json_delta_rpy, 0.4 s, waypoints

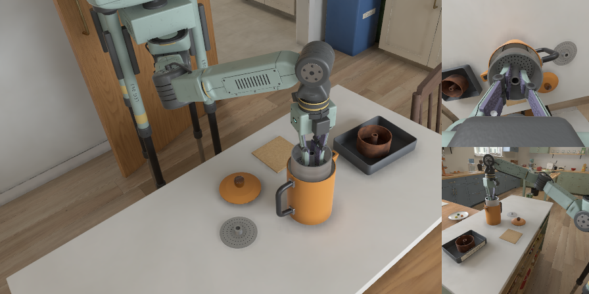R 822 127 192, 0 0 -100, -14 -99 0, 16. Base. Camera 1391 -292 854, -71 25 -66, 42 90 -12

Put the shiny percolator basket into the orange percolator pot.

{"arm": {"position": {"x": 0.0, "y": 0.0, "z": -30.0}, "rotation": {"roll": 0.3, "pitch": 0.1, "yaw": 0.1}, "grip": 0.00}, "base": {"forward": 0.1, "left": 0.4, "turn_left": 0.0}}
